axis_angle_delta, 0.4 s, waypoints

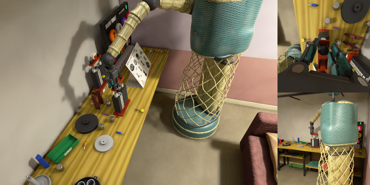R 938 32 309, 0 0 -100, 54 -84 0, 40. Base. Camera 1154 1056 1194, -27 -67 -69, -90 43 -7

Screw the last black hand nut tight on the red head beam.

position: 0.0 0.0 -0.1; rotation: 0.00 0.00 1.00 30.4
base: 0.0 0.0 0.0
